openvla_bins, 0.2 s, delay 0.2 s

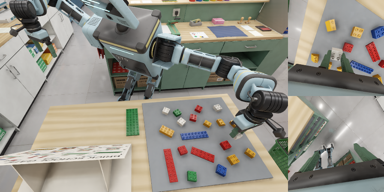R -536 -242 772, 0 68 73, -87 -36 33, 110. L 401 161 605, -1 69 72, -95 23 -23, 30. Base. Camera 625, 0 -68 -73

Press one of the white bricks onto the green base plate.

128 128 128 128 128 128 255 92 126 133 128 131 132 3 128 128 128
